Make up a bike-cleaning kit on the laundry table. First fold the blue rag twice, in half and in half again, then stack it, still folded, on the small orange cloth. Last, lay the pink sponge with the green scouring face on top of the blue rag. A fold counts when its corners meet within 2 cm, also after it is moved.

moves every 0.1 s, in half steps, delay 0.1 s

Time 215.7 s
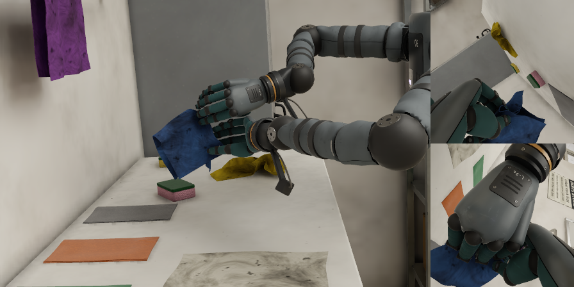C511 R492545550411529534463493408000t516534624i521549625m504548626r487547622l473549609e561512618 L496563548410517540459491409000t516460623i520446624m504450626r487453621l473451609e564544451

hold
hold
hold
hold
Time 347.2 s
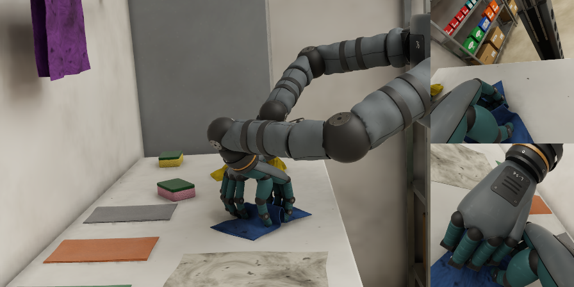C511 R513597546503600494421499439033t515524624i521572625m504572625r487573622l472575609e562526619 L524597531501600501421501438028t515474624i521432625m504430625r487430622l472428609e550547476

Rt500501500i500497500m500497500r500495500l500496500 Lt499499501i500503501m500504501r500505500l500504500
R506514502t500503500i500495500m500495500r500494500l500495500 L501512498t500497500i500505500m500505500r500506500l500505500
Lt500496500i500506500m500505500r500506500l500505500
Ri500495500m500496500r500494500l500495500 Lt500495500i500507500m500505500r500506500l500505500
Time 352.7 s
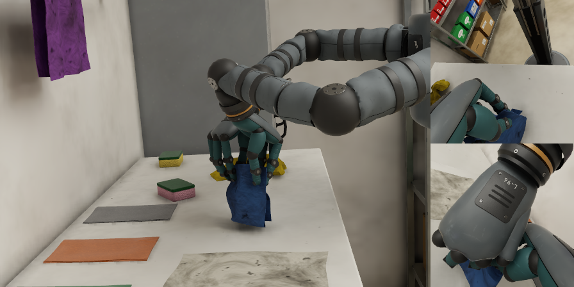C511 R504572539499599486422491438000t518540624i521555626m506554627r487547621l472549610e560514616 L517572526481597486424476440001t516466624i521450626m508450625r487453622l473452609e546533472

hold
hold
hold
hold
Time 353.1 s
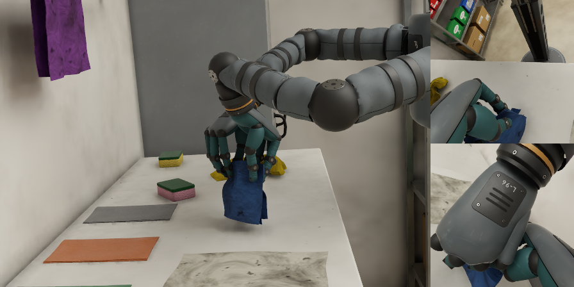C511 R504572539499599486422491438000t518540624i521555626m506554627r487547621l472549610e560514616 L517572525480597485424475440001t516466624i521450626m508450625r487453622l473452609e546533472

hold
L504500501
hold
hold
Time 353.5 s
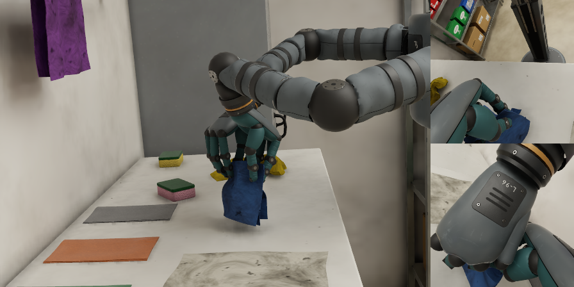C511 R504572539499599486422491438000t518540624i521555626m506554627r487547621l472549610e560514616 L517572525480597485424476440001t516466624i521450626m508450624r487453622l473452609e546533472

hold
hold
hold
hold
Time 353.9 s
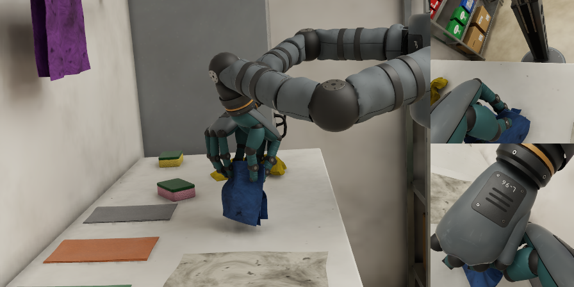C511 R504572539499599486422491438000t518540624i521555626m506554627r487547621l472549610e560514616 L517572525480597485424476440001t516466624i521450626m508450624r487453622l473452609e546533472

hold
hold
hold
hold
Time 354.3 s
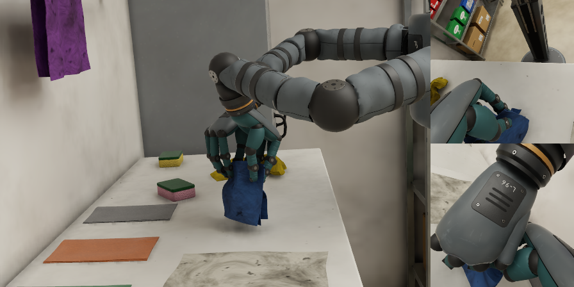C511 R504572539499599486422491438000t518540624i521555626m506554627r487547621l472549610e560514616 L517572525480597485424476440001t516466624i521450626m508450624r487453622l473452609e546533472

hold
hold
hold
hold
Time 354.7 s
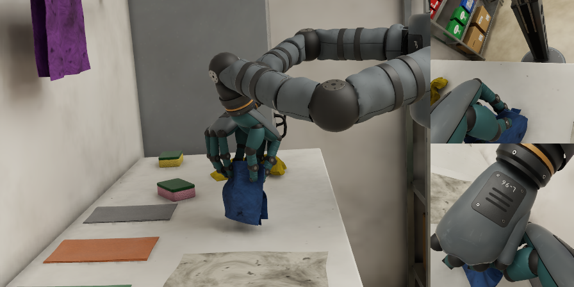C511 R504572539499599486422491438000t518540624i521555626m506554627r487547621l472549610e560514616 L517572525480597485424476440001t516466624i521450626m508450624r487453622l473452609e546533472

hold
hold
hold
hold
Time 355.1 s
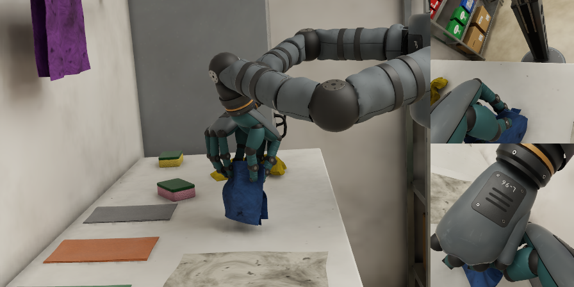C511 R504572539499599486422491438000t518540624i521555626m506554627r487547621l472549610e560514616 L517572525480597485424476440001t516466624i521450626m508450624r487453622l473452609e546533472

hold
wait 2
Rt503536480i498476488m499487493r500501501l500501500
Rt500518492i499489495m499496496r500508501l499506500
Rt498498499i500503498m499505498r500513500l500512500
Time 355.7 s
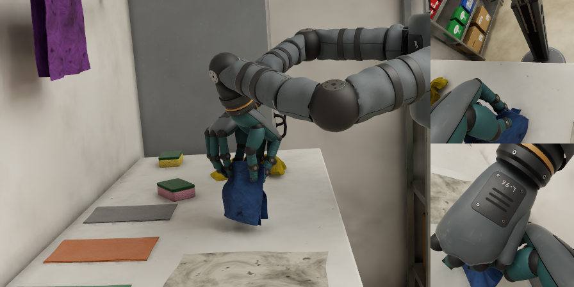C511 R504572539499599486422491438000t517540624i521555626m505554626r487548622l472550609e560514616 L517572525480597485424476440001t516466624i521450626m508450625r487453622l473452609e546533472

Rt498491501i500507499m500508499l500514500
Rt498489501i500507499m500508500r500509500l501509500
Rt498490501i500506500m500505500l501506500
Rt500497500i500502500m500501500
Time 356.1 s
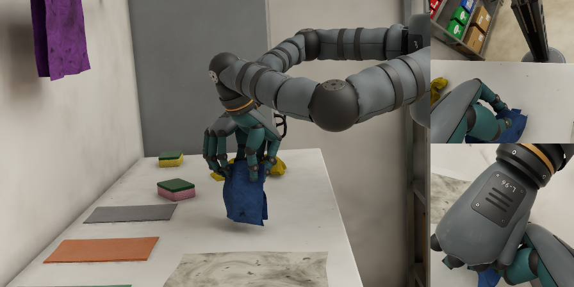C511 R504572539499599486422491438016t515532624i521562625m504563625r487561622l472563609e560514616 L517572525480597485424476440001t516466624i521450626m508450625r487453622l473452609e546533472

hold
Rt501504500m500501500r500498500l500498500
Rt501510498i500497499m500499499r500496500l500496500
Rt501516496i500494498m500497499
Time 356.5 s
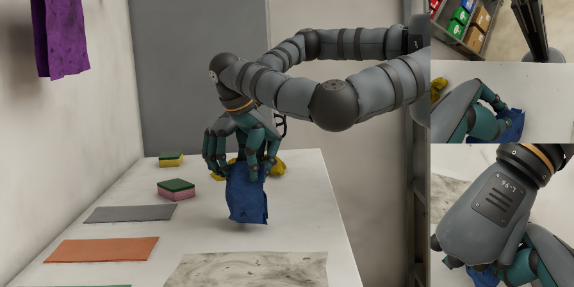C511 R504572539499599486422491438017t515532624i521563625m504563625r487562622l473564610e560514616 L517572525480597485424476440001t516466624i521450626m508450625r487453622l473452609e546533472

Rt501517495i499492498m500496499
Rt501509497i500495499l500499500
Rt501506498m500498500r500499500l500498500
Rt500502500r500498500
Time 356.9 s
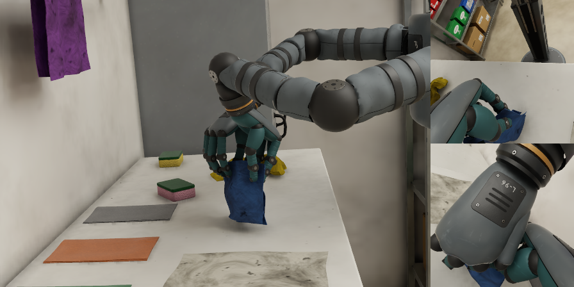C511 R504572539499599486422491438003t516543622i521560624m504561624r487559622l473561610e560514616 L517572525480597485424476440001t516466624i521450626m508450625r487453622l473452609e546533472

Rt500499501i500498500m500499500
Rt500498501i499499500l500499500
Rt500498501r500498500l500498500
Rt500498501m500499500
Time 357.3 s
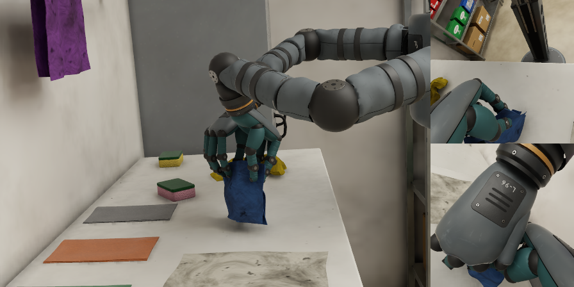C511 R504572539499599486422491438005t516540623i521560625m504560625r487557622l473559609e560514616 L517572525480597485424476440001t516466624i521450626m508450625r487453622l473452609e546533472

Rt500498500
Rt500498500
hold
Ri501500500
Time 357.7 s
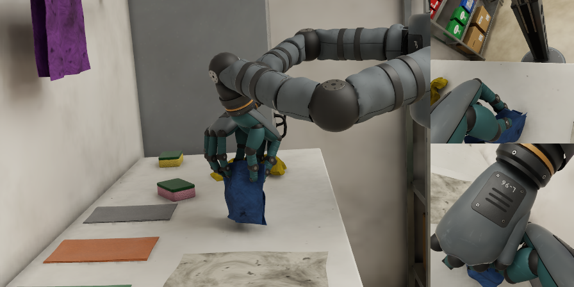C511 R504572539499599486422491438007t515538623i520560625m504560625r487555622l473558609e560514616 L517572525480597485424476440001t516466624i521450626m508450625r487453622l473452609e546533472

hold
hold
Rt500499500
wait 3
Rt500502500
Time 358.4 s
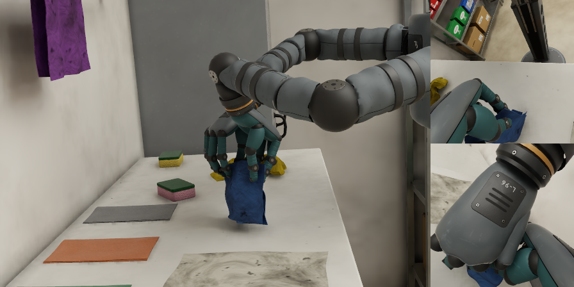C511 R504572539499599486422491438009t515536624i521560625m504560625r487555622l473558609e560514616 L517572525480597485424476440001t516466624i521450626m508450625r487453622l473452609e546533472

Rt501514496i499493498m500497499
Rt503528488i499486495m500493497
Rt506538478i499479491m500489495
hold
Rt505534479i497480491r500499500l500499500
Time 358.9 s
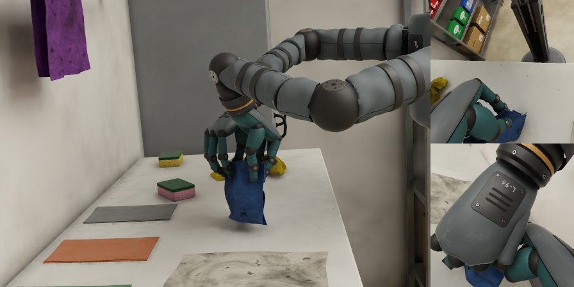C511 R504572539499599486422491439000t517543622i529557624m504560625r487555622l473558609e560514616 L517572525480597485424476440001t516466624i521450626m508450625r487453622l473452609e546533472

Rm501487495l500498500
Rt504535479i490482492r500498500
Rm501486494
Ri493479491
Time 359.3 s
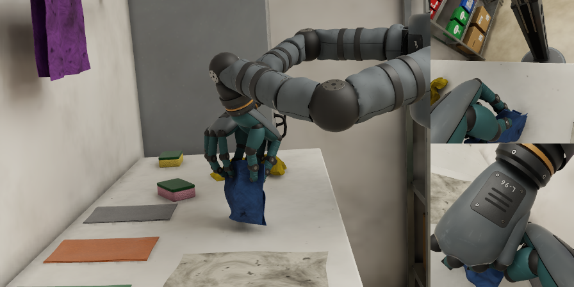C511 R504572539499599486422491439000t515544622i523559625m504560626r487554622l472556609e560514616 L517572525480597485424476440001t516466624i521450626m508450625r487453622l473452609e546533472

Rt506533479i500476489l500499500
hold
Rm501485493
hold
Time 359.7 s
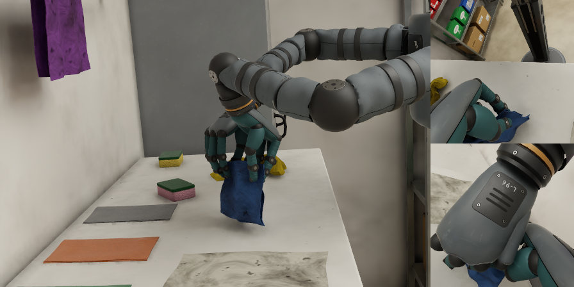C511 R504572539499599486422491438000t513545621i517560625m504560626r487553622l472555609e560514616 L517572525480597485424476440001t516466624i521450626m508450625r487453622l473452609e546533472

hold
hold
Ri503475489
hold
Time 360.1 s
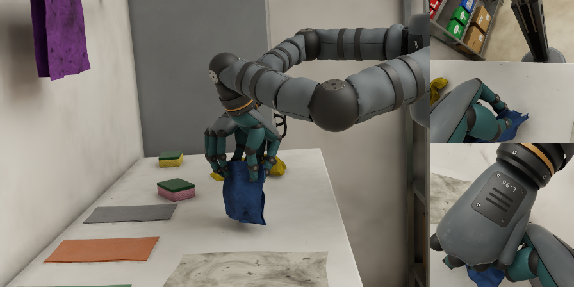C511 R504572539499599486422491438000t513545621i517560625m503560626r487553622l472555609e560514616 L517572525480597485424476440001t516466624i521450626m508450625r487453622l473452609e546533472

hold
hold
hold
hold
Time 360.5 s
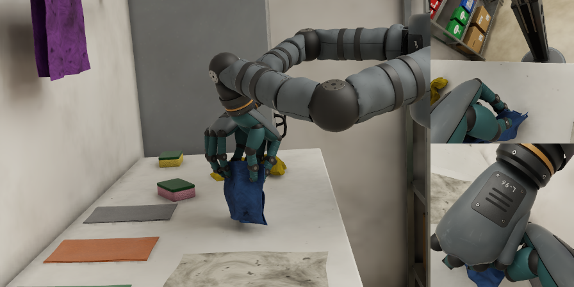C511 R504572539499599486422491438000t514545622i519560625m503560626r487553622l472555609e560514616 L517572525480597485424476440001t516466624i521450626m508450625r487453622l473452609e546533472

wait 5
Rt507532480i501476489
Rt504519490i501485494m501493496r500506501l499506500
Rt502494500i502502499m501505499r500515501l499512501
Rt500477503i501512500m500512499r500520500l499516500
Rt500474503i501515500m500514500r500514499l500514500
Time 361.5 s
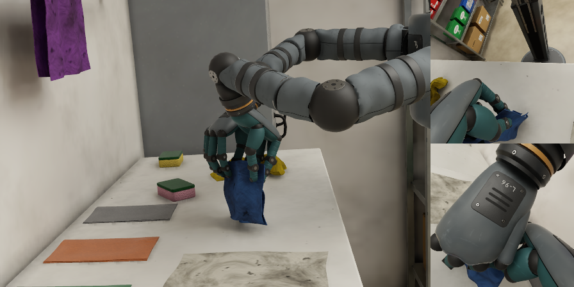C511 R504572539499599486422491438009t515540622i521562625m504564625r487565622l471565610e560514616 L517572525480597485424476440001t516466624i521450626m508450625r487453622l473452609e546533472

Rt500477502m500510500r500508499l501509499
Rt500491500i500505500m500503500l501506499
Rt500499500
R500498503t500501500m500501500r500502500l500503500
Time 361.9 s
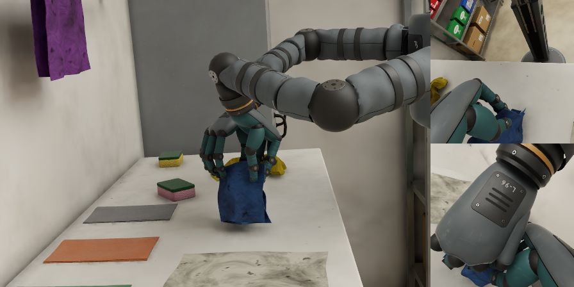C511 R504572539499599486422491438040t515519624i521574625m504574625r487573622l472575609e560514616 L517572525480597485424476440001t516466624i521450626m508450625r487453622l473452609e546533472

R486496514m500501500
R473496527
R470494537
R473488545t500496500i500504500m500504500r500504500l500503500
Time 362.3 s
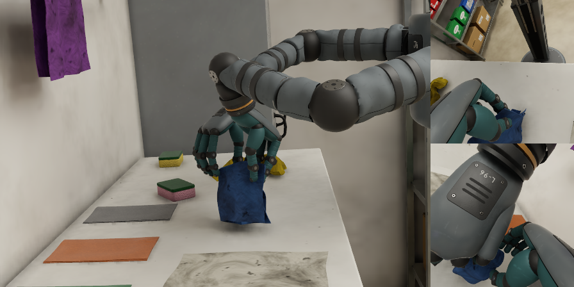C511 R499571543499599486422491438040t515520624i521574625m504574625r487575622l472577609e560515617 L517572525480597485424476440001t516466624i521450626m508450625r487453622l473452609e546533472

R481484555504506501500t500494500i500505500m500505500r500505500l500505500
R487480564510516503500
R489472574515524504500e516468521
R493470572515526504500e516466518
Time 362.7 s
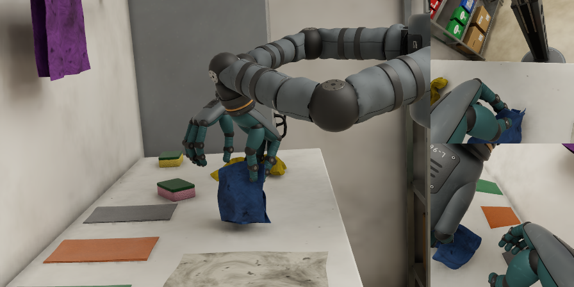C511 R494567558496600493416493447050t515514624i521579625m504579625r487580622l472582609e563511622 L517572525480597485424476440001t516466624i521450626m508450625r487453622l473452609e546533472

R497480544509516502500
hold
hold
R503500497502500501500
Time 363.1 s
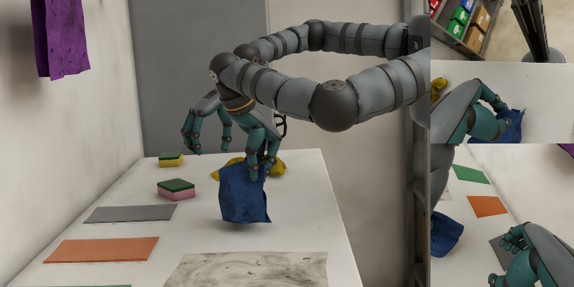C511 R493564564495600497412494453050t515514624i521579625m504579625r487580622l472582609e565509624 L517572525480597485424476440001t516466624i521450626m508450625r487453622l473452609e546533472

L503500500
hold
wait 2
R503500503 L501500498499500502500
R504498521t500494500i500506500m500506500r500506500l501506500 L497498495494500513500
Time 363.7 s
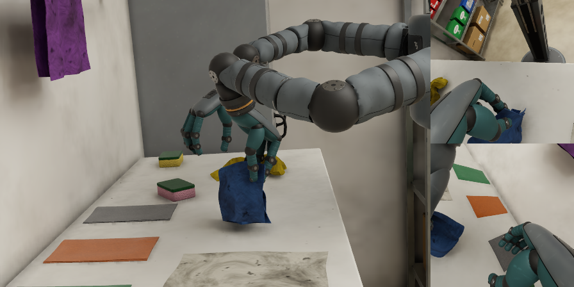C511 R493564564495600497412494453050t515514624i521579625m504579625r487580622l472582609e565508624 L517572525480597485424475440001t516466624i521450626m508450625r487453622l473452609e546533473

R504496542t500490500i500510500m500510500r500510500l501507500 L492498488490502528500
R506494553 L489498486486504533500
R506494553 L487500484486506533500
R504496552l500503499 L485500483486506533500
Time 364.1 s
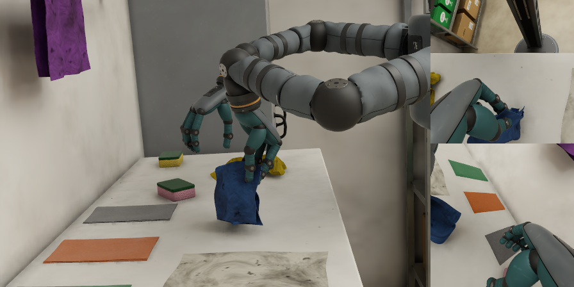C511 R494563573495600497412494453068t515505624i521588625m504588625r487589622l473589609e570510630 L513572523461590478430456444001t516466624i521450626m508450624r487453622l473452609e547532469

R504496552501500498500 L485500483486506533500
R505494551 L485502483486506533500
R503494547e514500514 L490502484486506530500
R503496528 L495500491491504518500
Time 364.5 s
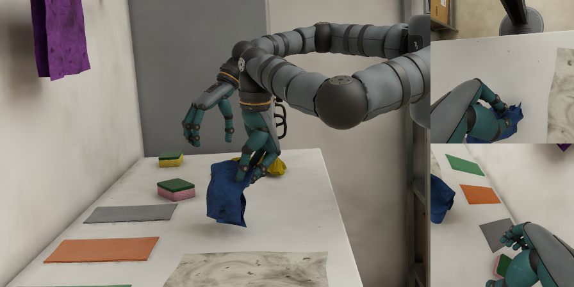C511 R494563585495600498412495452070t515504624i521589625m504589625r487589622l473592608e574510635 L509572519440575472441434453001t516466624i521450626m508450624r487453622l473452609e548531466

L500500497498502506500
hold
R503500497
hold
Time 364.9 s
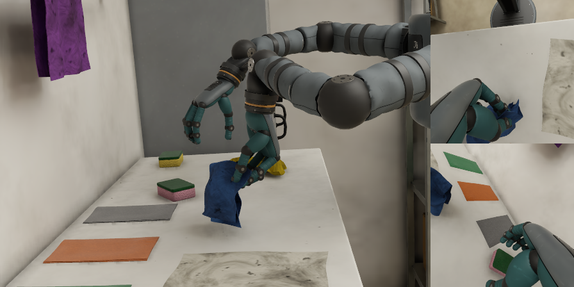C511 R494562587495600498412495452070t515504624i521589625m504589625r487589622l473592608e575510635 L508572518435570471444430456001t516466624i521450626m508450624r487453622l473452609e549531466

hold
L503498497
R503498500
hold
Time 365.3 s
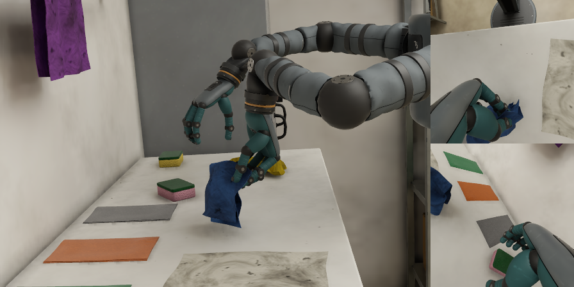C511 R494563587495600498412495452070t515504624i521589625m504589625r487589622l473592608e575510635 L508572518435571471444430455001t516466624i521450626m508450624r487453622l473452609e549531465

hold
hold
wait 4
L517518511
L534536522
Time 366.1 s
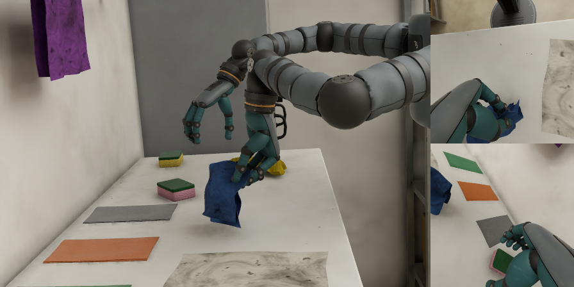C511 R494562587495600498412495452070t515504624i521589625m504589625r487589622l473592608e575510635 L508572518435571471444430455001t516466624i521450626m508450624r487453622l473452609e549532466

L544536531
L551530536
L552528534498498499500
L546528532495496496500
